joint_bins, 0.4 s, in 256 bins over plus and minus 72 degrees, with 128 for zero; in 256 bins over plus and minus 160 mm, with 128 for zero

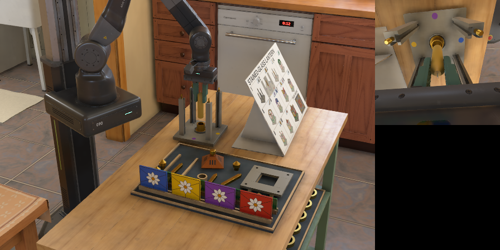R joints -48 35 107 0 38 113, 369 241 147, 0 0 -100, -91 -42 0, 20. Torso joints 487. Base. Camera 1669 -991 958, -66 59 -46, 67 74 -1

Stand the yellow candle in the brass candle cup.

128 134 129 128 121 128 0 128 128 128 128
